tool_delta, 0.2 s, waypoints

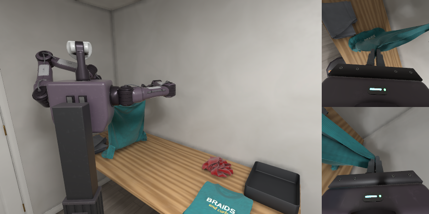R -155 269 1605, -48 43 77, 16 -82 55, 2. L -426 264 1295, 15 81 56, 85 -39 35, 5. Base. Camera 779, 0 24 97, 100 0 0

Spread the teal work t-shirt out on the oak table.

R470460488504499500499 L455499524498501500502 B500500500
